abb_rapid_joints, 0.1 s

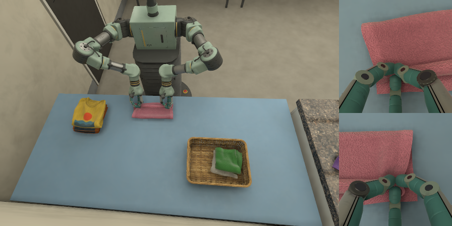R joints 110 21 -130 130 -149 76 41, 463 -104 825, 47 0 -88, -46 -86 -24, 3, tips 0 -8 147, 8 4 147, -10 5 144. L joints 103 24 -122 130 -152 86 23, 464 94 825, 47 -1 -88, 33 -93 18, 0, tips 0 4 147, 5 -4 148, -12 -7 146. Torso joints 280. Base. Camera 1082 226 1835, -49 -10 -87, -8 99 -7
T_ROB_R: MoveAbsJ [109.6,20.6,-130.4,130.3,-149.1,76.5,41.2], vmax, fine, tool0;
T_ROB_R: g_MoveTo 2.7;
T_ROB_R: Set_thumb [0.0,-8.5,147.0];
T_ROB_R: Set_index [7.5,4.1,147.1];
T_ROB_R: Set_middle [-10.0,4.7,143.7];
T_ROB_L: MoveAbsJ [103.0,23.6,-121.5,129.5,-151.7,85.6,23.3], vmax, fine, tool0;
T_ROB_L: g_MoveTo 0.2;
T_ROB_L: Set_thumb [0.0,3.9,147.1];
T_ROB_L: Set_index [4.9,-4.4,148.1];
T_ROB_L: Set_middle [-11.9,-6.9,145.9];
Set_torso [280.4];
Set_base [0.0,0.0,0.0];

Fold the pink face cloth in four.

T_ROB_R: MoveAbsJ [109.8,20.5,-130.5,131.4,-149.8,77.3,42.0], vmax, fine, tool0;
T_ROB_R: g_MoveTo 40.7;
T_ROB_R: Set_thumb [0.0,23.7,122.7];
T_ROB_R: Set_index [-30.9,-17.6,108.4];
T_ROB_R: Set_middle [22.3,-12.8,114.8];
T_ROB_L: MoveAbsJ [103.2,23.5,-121.6,130.5,-152.3,86.4,24.0], vmax, fine, tool0;
T_ROB_L: g_MoveTo 47.8;
T_ROB_L: Set_thumb [0.0,-29.1,121.5];
T_ROB_L: Set_index [-32.9,18.8,106.3];
T_ROB_L: Set_middle [25.8,14.8,111.7];
Set_base [-15.2,0.0,0.0];
